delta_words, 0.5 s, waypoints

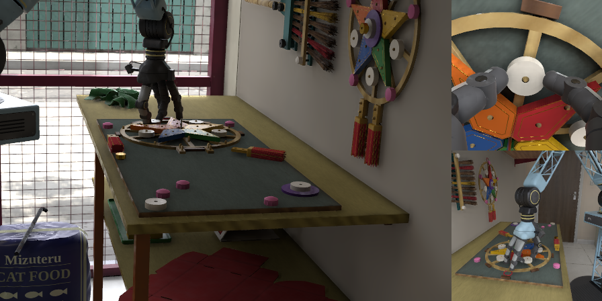R -191 473 2213, 0 100 0, 49 0 87, 36, tips 0 -32 176, 30 98 175, 0 27 177, -30 95 176. Base. Camera 517, 1 25 97, 100 -5 0

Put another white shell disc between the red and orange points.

R down 3 tipaway 0 close 15t500503499i500500500m500495499r500500500 B500500500
